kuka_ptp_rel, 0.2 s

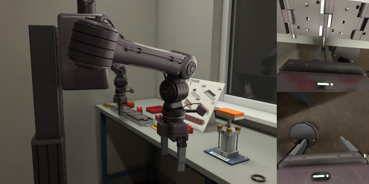R joints 106 98 -121 131 -80 -11 -61, 283 -368 139, -1 0 -100, 7 -100 0, 110. L joints 84 102 -119 97 -55 -3 -79, 259 555 40, 0 0 -100, 29 -96 0, 10. Torso joints 791. Base. Camera 31 -1068 471, 20 96 -17, 98 -21 0

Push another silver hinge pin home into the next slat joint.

L: PTP_REL {A1 -0.01, A2 -0.83, A3 0.14, A4 -0.81, A5 -0.08, A6 0.38, A7 0.16}
L: GRIP(0.4)
